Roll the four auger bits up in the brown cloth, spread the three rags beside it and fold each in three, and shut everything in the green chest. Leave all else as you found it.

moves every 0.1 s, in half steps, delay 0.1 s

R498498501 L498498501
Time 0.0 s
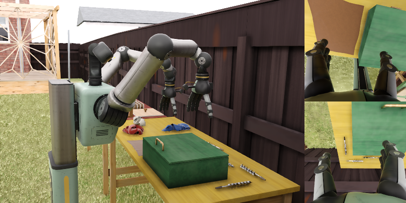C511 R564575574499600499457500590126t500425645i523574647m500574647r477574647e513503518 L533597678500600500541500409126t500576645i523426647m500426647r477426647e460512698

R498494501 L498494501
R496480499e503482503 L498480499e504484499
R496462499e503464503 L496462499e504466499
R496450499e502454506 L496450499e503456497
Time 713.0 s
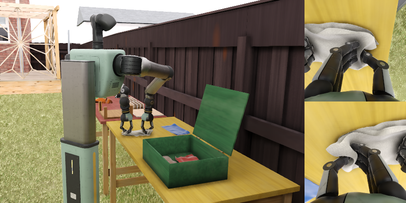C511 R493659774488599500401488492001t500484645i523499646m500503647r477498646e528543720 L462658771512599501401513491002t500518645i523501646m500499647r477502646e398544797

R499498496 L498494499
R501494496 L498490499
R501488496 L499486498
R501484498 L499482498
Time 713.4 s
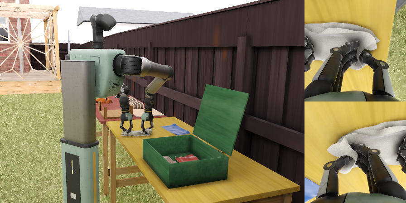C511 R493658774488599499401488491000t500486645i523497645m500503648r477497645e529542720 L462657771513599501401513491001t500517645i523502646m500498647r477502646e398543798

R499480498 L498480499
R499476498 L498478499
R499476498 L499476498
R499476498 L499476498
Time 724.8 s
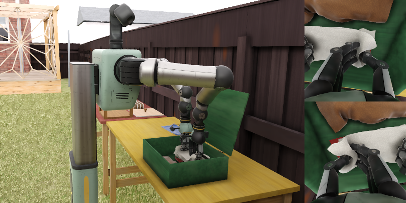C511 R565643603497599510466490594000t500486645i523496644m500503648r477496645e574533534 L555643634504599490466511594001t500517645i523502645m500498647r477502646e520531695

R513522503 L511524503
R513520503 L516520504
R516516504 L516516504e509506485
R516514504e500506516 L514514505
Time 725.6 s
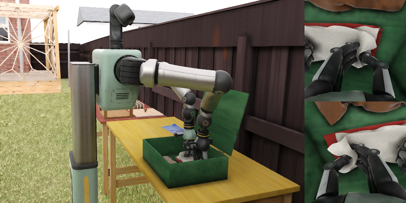C511 R571651604497599510466490594000t500486645i523496644m500503648r477496645e574537536 L561651635504599490466511593001t500517645i523502645m500498647r477502646e522536692

R493510496 L493510496
R493508496 L493508496
R493506496 L493506498
R493502498
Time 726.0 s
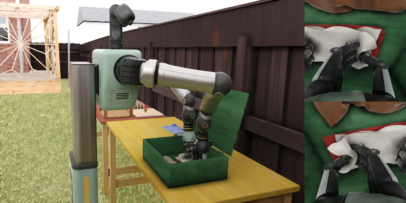C511 R570654604497599510466489594000t500486645i523496644m500503648r477496645e574539536 L560653634504599490466511593001t500517645i523502645m500498647r477502646e522538691

L496500501
hold
hold
Rt500507497m500493497r500500499 Lt500492497i500502499r500502499
R499500498498500499500t500498499i500511503m500504499r500511502 L496500501504502501500t500500499i500491502m500495500r500491502
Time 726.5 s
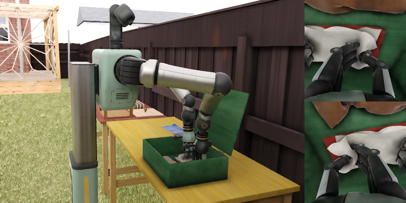C511 R569654604497599510466489594000t500486645i523496644m500503648r477496645e574539536 L560653634504599490466511593001t500517645i523502645m500498647r477502646e522538691

R501502496496502499500t500482501i500524504m500517501r500531504 L497500503507502502500t500515501i500474503m500477501r500474503
R500502494496502499500t500473501i500543502m500531500r500543502 L497500505505500503500t500525500i500464501m500464500r500464501
R498500494496500499500t500473500i500535500m500534499r500534500 L496500507504500501500t500525501m500469500
R499500496495500497500t500480500 L495502505504500501500t500517500
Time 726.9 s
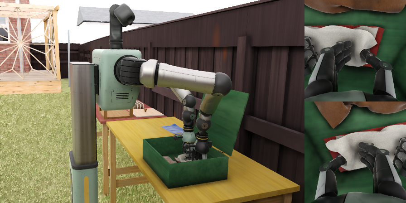C511 R570654602497600507467493594044t500467646i523531648m500528648r477532648e574539537 L559654635502600494467507594048t500535645i523472647m500470648r477472648e523537689

R501500496495500497500t500488499i500511499m500514499r500510499 L495502505504500501500i500486499m500488499r500486499
R500500494496500499500t500495499 L495500505504500501500
R500500494t500498500 L495498505504500501500
R500500494498500499500 L496498507
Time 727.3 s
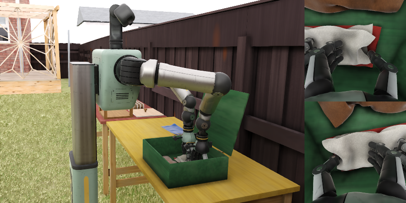C511 R570655601498600504467496594067t500457645i523541647m500542647r477542647e574539538 L559654636501600497467503594067t500543645i523459647m500458647r477459647e524537688

R500498494498500499500 L496500507502500501500
R498498494498500499500 L495500505502500501500
R498500494498500499500 L495500505502500501500
R500502494498500499500 L495500505
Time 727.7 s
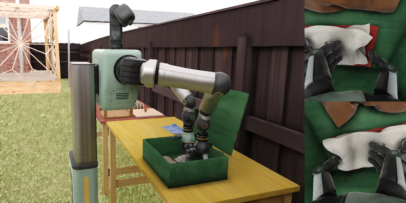C511 R571655600499600502467498594068t500456645i523541647m500542647r477542647e574539539 L558654638500600499467501594068t500543645i523458646m500458647r477458647e524537688

R500500494 L495500505502500499500
R500500494498500501500 L496502507
R500500494 L496502507
R500502494498500499500 L496502507502500501500
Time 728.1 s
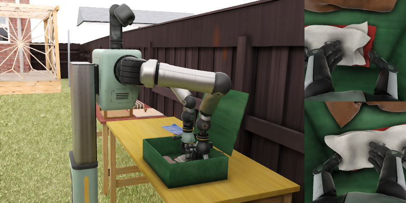C511 R571655599499600501467499594068t500457645i523541647m500542647r477542647e574539539 L558655639500600499467501594069t500543645i523458646m500457647r477458647e523538688

R498502492 L495500505m500501500
R498500494 L495500505
R500500494 L495500505
R500500494 L497500505
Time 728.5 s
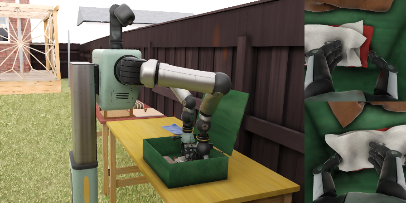C511 R572656597500600500467500594068t500457645i523541647m500542647r477542647e574539538 L557655640500600500467500594068t500543645i523458646m500458647r477458647e523538688

R500500494 L498500507
R500500494t500499500 L496500507
R500502494t500499499 L495502505
Rt500498499
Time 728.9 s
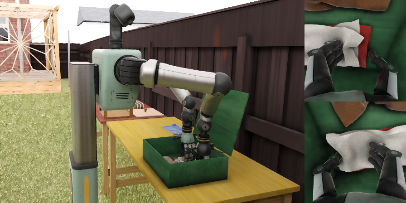C511 R572656596500600501467499594067t500458645i523542647m500542647r477542647e574539537 L557656641500600500467500594069t500543645i523457646m500457647r477457647e523538689

R499500496 L497500503
Rr500499500 L497500503r500501500
Rt500497500i500500499m500499499 Lm500502500
Rt500496500 Lr500502500
Lm500503500
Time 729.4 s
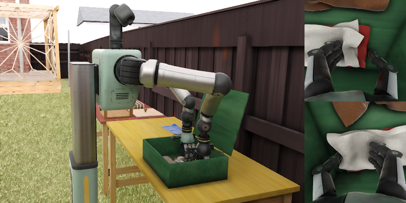C511 R572656596500600501467499594067t500458644i523542646m500542646r477543647e574539537 L557656642500600500467500594069t500543645i523457647m500457647r477457647e523538690

Ri500499500m500499500 Li500501501
R499498498t500495500 L496498501r500503500
R499494496t500495501r500498500 L497494503m500504500
R500488494 L497488505i500502500
R500482494r500499500 L497484505
R499476498 L497478503i500500499m500501500r500501500
